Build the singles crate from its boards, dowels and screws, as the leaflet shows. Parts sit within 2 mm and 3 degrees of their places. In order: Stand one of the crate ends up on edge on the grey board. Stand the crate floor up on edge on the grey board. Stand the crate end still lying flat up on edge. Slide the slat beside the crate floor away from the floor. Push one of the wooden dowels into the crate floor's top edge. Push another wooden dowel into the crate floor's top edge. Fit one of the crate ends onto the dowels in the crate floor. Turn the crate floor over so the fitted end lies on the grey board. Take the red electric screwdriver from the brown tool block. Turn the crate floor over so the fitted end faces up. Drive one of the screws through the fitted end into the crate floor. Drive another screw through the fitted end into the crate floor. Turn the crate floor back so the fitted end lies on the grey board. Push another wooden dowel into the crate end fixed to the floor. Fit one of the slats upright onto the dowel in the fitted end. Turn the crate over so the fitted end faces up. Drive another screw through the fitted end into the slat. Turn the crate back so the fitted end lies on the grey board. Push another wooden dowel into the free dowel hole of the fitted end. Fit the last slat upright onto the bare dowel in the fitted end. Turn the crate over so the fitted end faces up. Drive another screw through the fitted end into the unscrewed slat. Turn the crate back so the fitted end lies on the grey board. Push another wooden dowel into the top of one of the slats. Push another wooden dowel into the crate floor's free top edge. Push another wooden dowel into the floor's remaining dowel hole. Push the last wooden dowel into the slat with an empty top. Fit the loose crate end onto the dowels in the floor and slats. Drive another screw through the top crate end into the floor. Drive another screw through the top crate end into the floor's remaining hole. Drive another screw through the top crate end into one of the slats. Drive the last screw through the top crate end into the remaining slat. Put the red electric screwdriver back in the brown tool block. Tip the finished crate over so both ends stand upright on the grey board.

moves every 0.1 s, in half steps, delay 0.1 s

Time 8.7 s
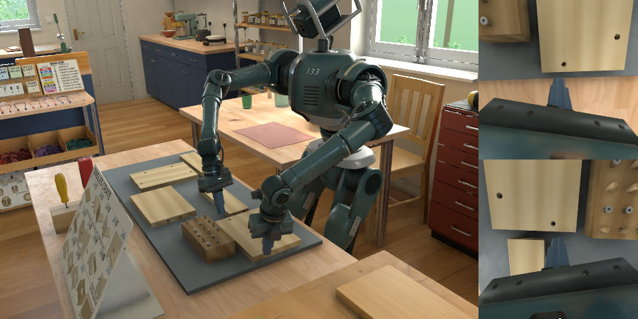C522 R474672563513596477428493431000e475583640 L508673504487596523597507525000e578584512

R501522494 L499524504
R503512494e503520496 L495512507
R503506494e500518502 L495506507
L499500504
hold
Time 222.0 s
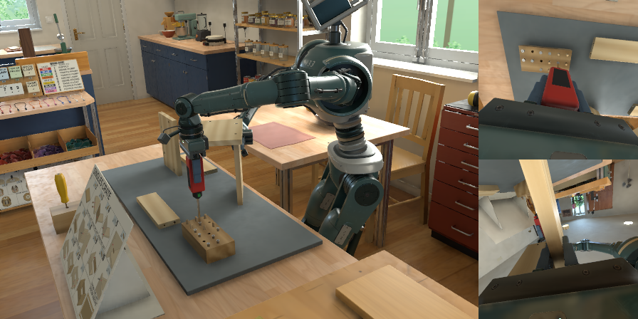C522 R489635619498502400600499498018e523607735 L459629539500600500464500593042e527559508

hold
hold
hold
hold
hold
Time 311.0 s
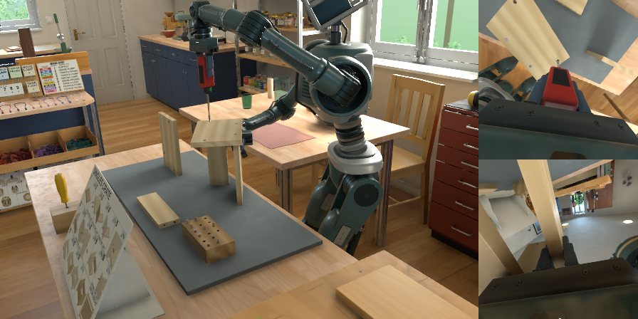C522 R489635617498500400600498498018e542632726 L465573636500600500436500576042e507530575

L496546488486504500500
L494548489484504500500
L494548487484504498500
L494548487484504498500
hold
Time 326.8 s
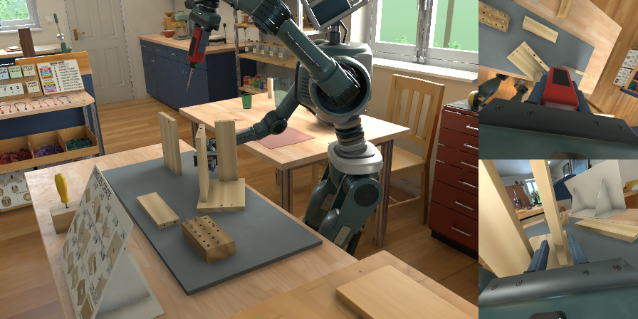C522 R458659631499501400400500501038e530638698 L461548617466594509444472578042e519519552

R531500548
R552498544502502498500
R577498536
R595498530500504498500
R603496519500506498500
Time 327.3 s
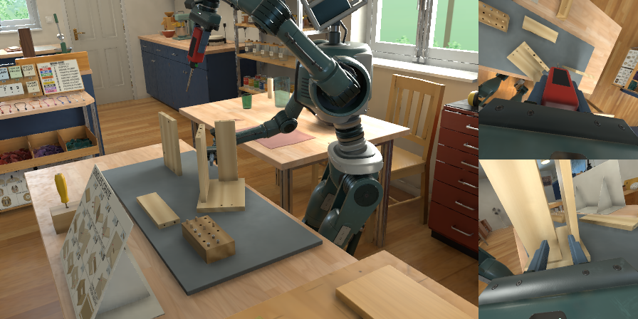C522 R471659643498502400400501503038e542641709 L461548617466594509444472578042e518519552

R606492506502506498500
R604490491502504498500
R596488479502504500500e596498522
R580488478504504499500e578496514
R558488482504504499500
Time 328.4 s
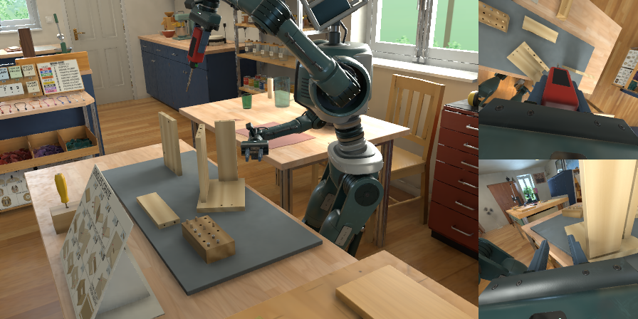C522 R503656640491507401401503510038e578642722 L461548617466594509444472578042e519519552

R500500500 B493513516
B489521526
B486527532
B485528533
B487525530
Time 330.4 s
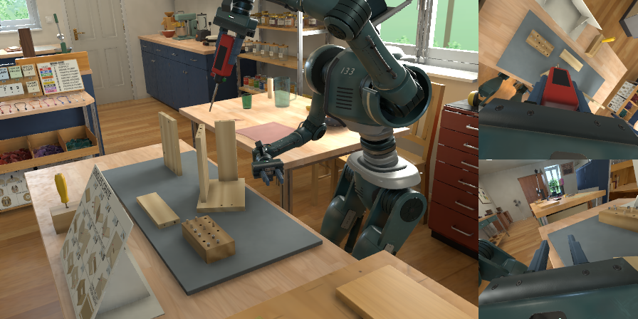C522 R521656584519507402402503481038e569642683 L486548551465594498424473559042e560519504

B493529532
B494527530
B496522524
B497514515
B499506507
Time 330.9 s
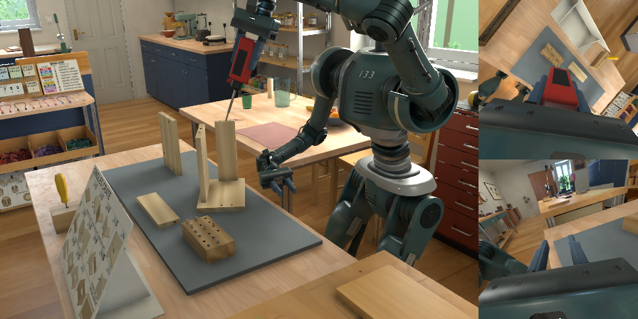C522 R530656562529507405404503471038e567642667 L499547525465594495418472550042e577519487

B499506507
B499513514
B498522524
B498528530
B498529531
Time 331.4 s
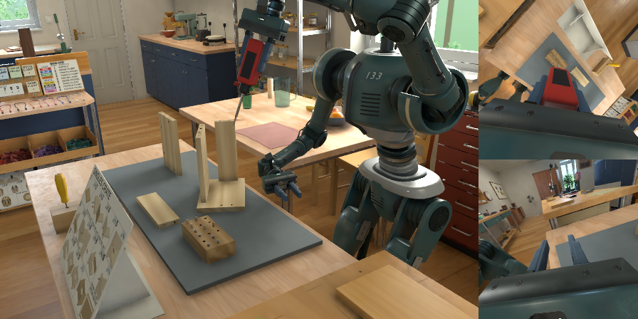C522 R533656553534507406406503466038e566642659 L504548515466594493416473546042e584519481

B498527529
B498522523
B499514515
hold
hold
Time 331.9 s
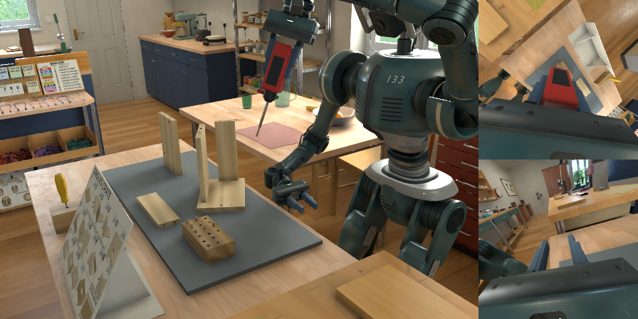C522 R543656534542507410409503458038e564642643 L517547493466594490412472538042e600519467

hold
hold
hold
hold
hold
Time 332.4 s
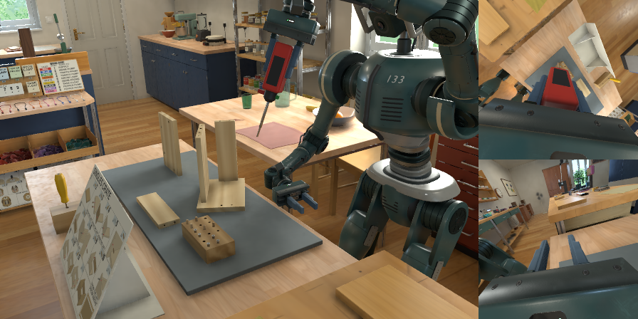C522 R542656535542507410409503458038e564642644 L517547493466594490412472538042e600519467

R476498503511500505481
R448494505524500511500
R418492507537500517500
R401494511547500522500
R391494512552500526500
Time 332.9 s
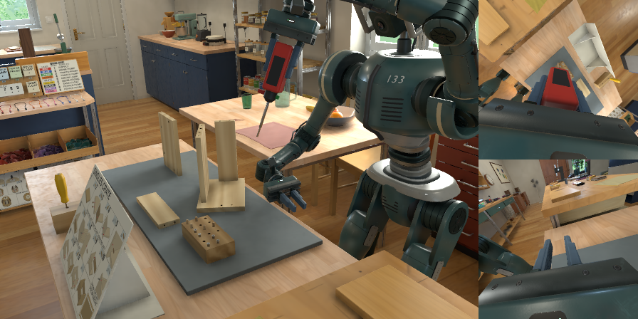C522 R532655535542524412409503458020e554638645 L517547493466594490412472538042e600519467

R387496515552500526500
R385500515552500526500
R383502517554500525500
R381504517554502525500
R381506517552502526500
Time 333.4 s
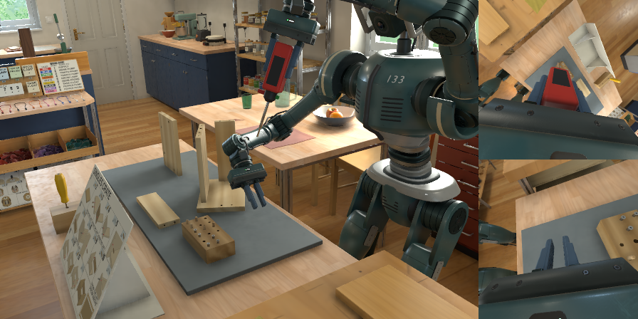C522 R502654539531570435409502459019e527624637 L517547493466594490412472538042e600519467

R384508519552500526500
R384510519554500525500
R384512519554500527500
R387514519550500526500
R405512516541500521500
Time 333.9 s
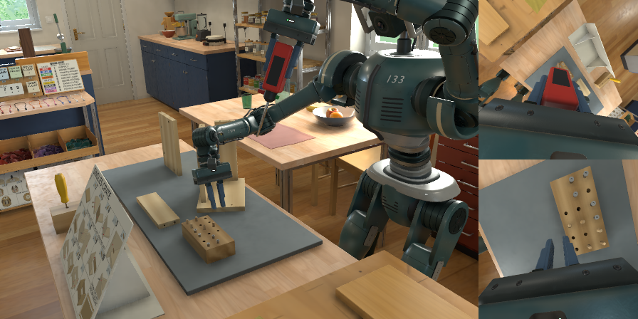C522 R471657545512596476408502461019e511611617 L517547493466594490412472538042e600519467

R429510513532500516500
R463506507518498512500
R488504500507498505500
hold
hold
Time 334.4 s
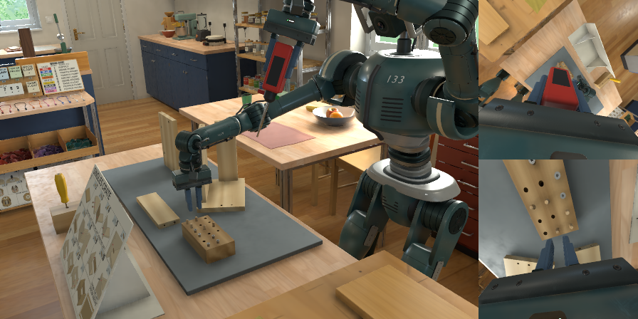C522 R455658548500600501408500461019e507603602 L517548493466594490412472538042e600519467

R502500500
hold
R502506498
R503516492
R505524489
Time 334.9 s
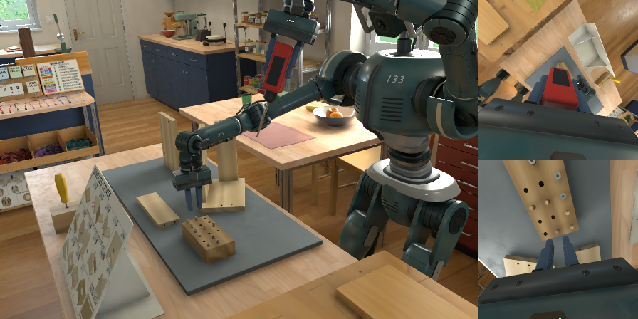C522 R456659548500600500408500461019e507604602 L517547493466594490412472538042e600519467

R505528489
R503528492
R503522496
R500514500
R500506500
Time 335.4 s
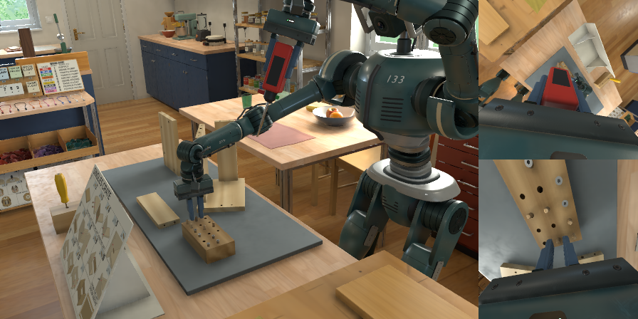C522 R457665545500600501408500461019e508606599 L517548493466594490412472538042e600519467

hold
R500500500500500500481
R500500500
hold
hold
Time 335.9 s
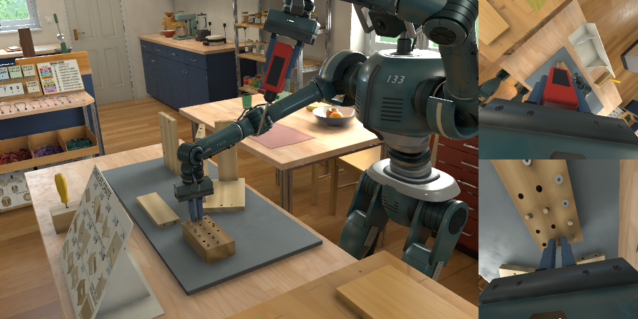C522 R456666546500600501408500461008e509606599 L517547493466594490412472538042e600519467

hold
hold
hold
R500490500
R500478500
R498468500
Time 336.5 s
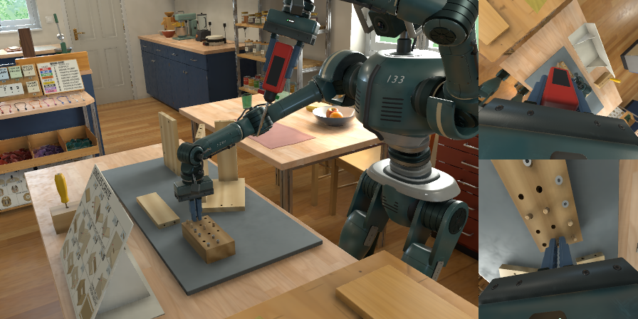C522 R457666545500600501408500461006e509606599 L517548493466594490412472538042e600519467

R498464502500504500500e499496504
R504468512502518500500e500498516
R511476525502534502500e498504531
R519484538504550503500e502512546
R529492549504562503500e507520556
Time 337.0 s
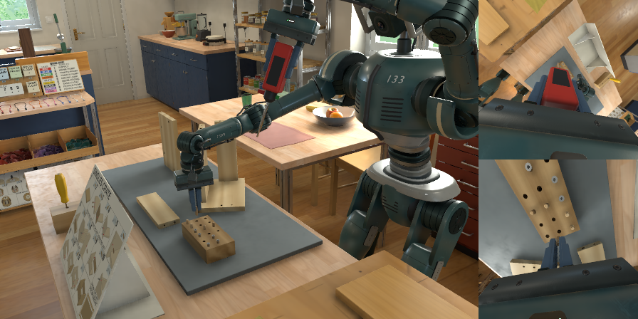C522 R457657548499600501404500473006e508605603 L517548493466594490412472538042e600519467

R537500556504568501500
R546504559502570502500
R550510562500570502500
R549512564498570502500
R543518565498570502500
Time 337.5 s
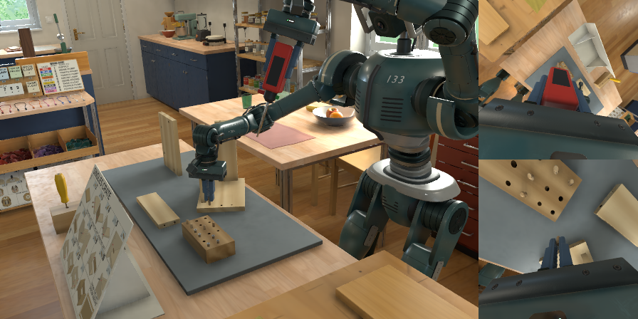C522 R469658564498600505408497539006e513612625 L517548493466594490412472538042e600519467

R537522566496570501500
R527526565496570501500e537518564
R516528562494566501500e536514556
R504526550494556499500
R499520538496542499500
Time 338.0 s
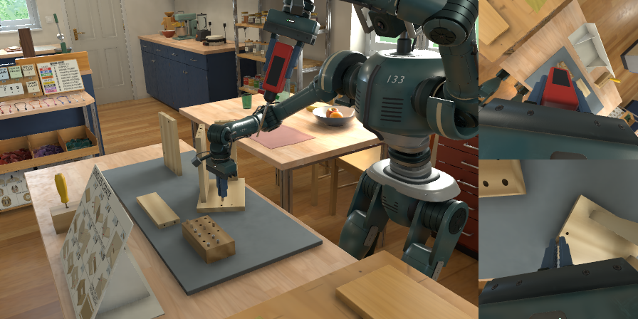C522 R476664581499600501448498585006e522616641 L517547493466594490412472538042e600519467

R497510521498522500500
R499504506
hold
R502500500500500500500
hold
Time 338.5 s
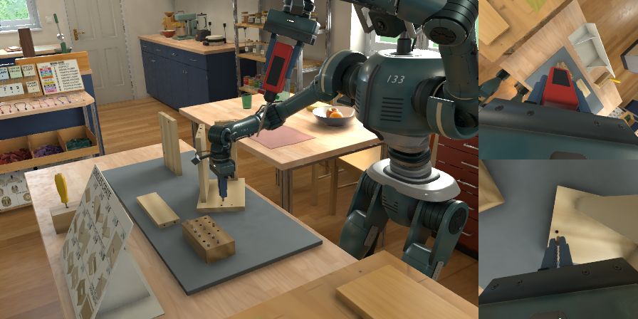C522 R476666584499600500460500592006e523616643 L517548493466594490412472538042e600519467

R500500500
R496506497
R491512495
R491514495
R494514497
R498512496
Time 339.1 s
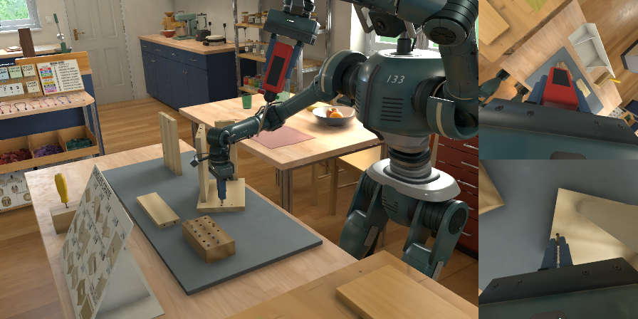C522 R475668584500600500460500592006e523616641 L517548493466594490412472538042e600519467

R500512498
R500510500
R500508500
R502508500
hold
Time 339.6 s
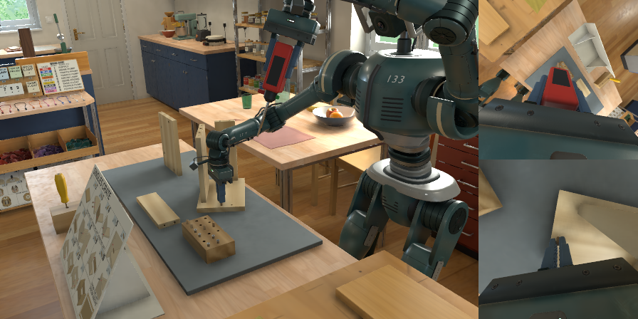C522 R474671583499600500460500592006e523617641 L517547493466594490412472538042e600519467

hold
hold
R500500500500500500510
R500494500500500500509
R498478500
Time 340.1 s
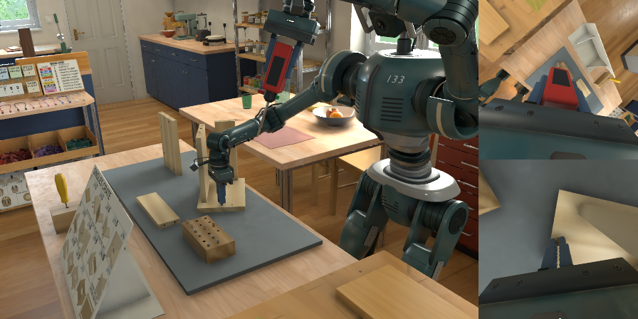C522 R474672583499600500460500592007e523618641 L517548493466594490412472538042e600519467

R498466500
R500474500
hold
hold
R500500500500500500485
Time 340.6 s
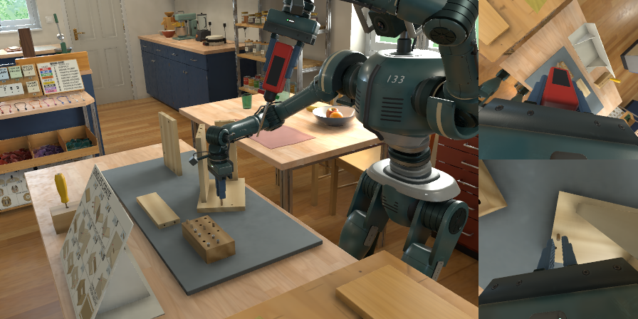C522 R474666583499600500460500592015e522616641 L517547493466594490412472538042e600519467

hold
R500500500
hold
R500502500
R500512500
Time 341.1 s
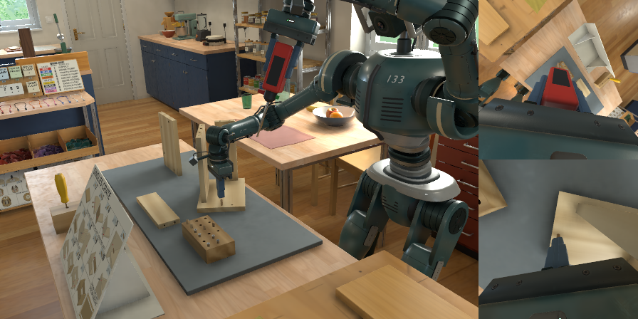C522 R474666583499600500460500592000e522616641 L517547493466594490412472538042e600519467

R500522502
R500518502
R500508500
hold
hold
